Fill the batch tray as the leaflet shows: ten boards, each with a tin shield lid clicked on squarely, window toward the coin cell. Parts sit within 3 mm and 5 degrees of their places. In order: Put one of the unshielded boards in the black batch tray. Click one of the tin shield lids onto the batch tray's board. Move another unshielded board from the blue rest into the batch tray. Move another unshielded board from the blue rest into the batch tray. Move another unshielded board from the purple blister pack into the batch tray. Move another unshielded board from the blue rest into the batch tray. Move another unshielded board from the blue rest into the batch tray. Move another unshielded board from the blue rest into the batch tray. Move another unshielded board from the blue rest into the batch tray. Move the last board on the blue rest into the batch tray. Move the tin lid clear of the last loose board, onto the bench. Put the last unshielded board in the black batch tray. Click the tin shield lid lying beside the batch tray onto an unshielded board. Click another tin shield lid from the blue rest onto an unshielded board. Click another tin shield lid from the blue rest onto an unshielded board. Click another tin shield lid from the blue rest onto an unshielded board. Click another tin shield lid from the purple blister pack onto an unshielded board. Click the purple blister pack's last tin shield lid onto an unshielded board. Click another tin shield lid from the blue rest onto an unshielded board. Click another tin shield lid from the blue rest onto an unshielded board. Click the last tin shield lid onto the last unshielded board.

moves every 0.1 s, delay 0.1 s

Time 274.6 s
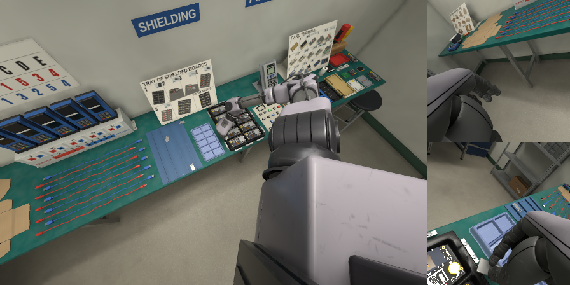C566 R519712357500600501438500422000t515538624i521554625m505544564r488541558l472539552e581605351 L448675157500600500597500476096t515512623i526395624m505394625r484394622l460398603e542617109 E424566

R504500499499494499500
hold
hold
hold
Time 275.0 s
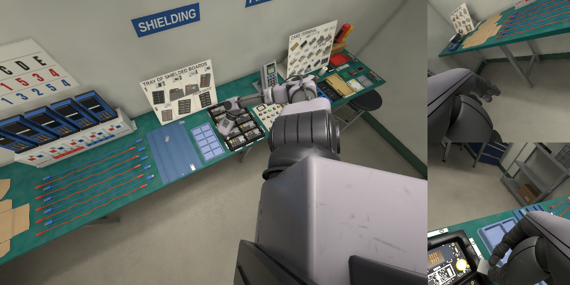C566 R521712357500600500443500418000t515538624i521554625m505544564r488541558l472539552e581606350 L448675157500600500597500476096t515512623i526395624m505394625r484394622l460398603e542617109 E424566

R502501499500496500500
R505501499500492500500
R507501499500490500500
R507500500500490500500
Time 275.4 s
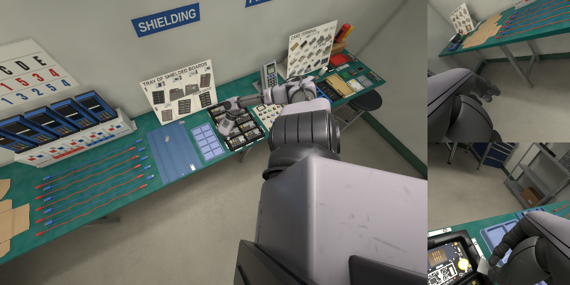C566 R522712356500600500450500414000t515538624i521554625m505544564r488541558l472539552e581607350 L448675157500600500597500476096t515512623i526395624m505394625r484394622l460398603e542617109 E424566

R506500500500490500500
R506500499500490500500
R506501499500490500500
R506501499500490500500
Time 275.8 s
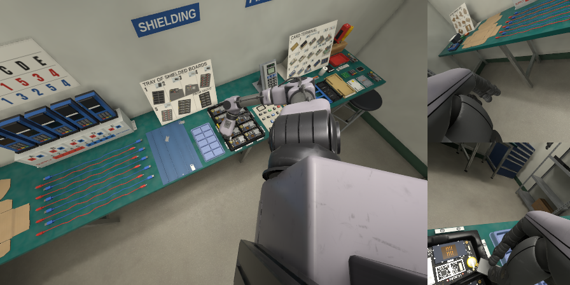C566 R525712356500600500463500407000t515538624i521554625m505544564r488541558l472539552e580609349 L448675157500600500597500476096t515512623i526395624m505394625r484394622l460398603e542617109 E424566

R506501499500490500500
R507501500500490500500
R507501499500490500500
R506500499500490500500
